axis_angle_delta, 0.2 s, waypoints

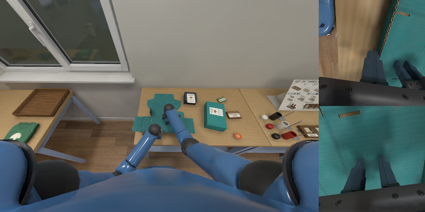R 535 -69 15, 1 0 -100, -100 1 -1, 29. L 402 2 69, 25 -12 -96, 97 1 25, 0. Base. Head 0 55. Camera 97 1 890, 58 0 -82, 0 -100 0

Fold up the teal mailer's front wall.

right position: -0.5 -0.1 -1.2; rotation: 0.00 0.98 0.21 0.8; gripper: 3.0
left position: 3.0 -0.2 -0.6; rotation: 0.23 -0.96 0.17 8.9
base: 0.0 0.0 0.0
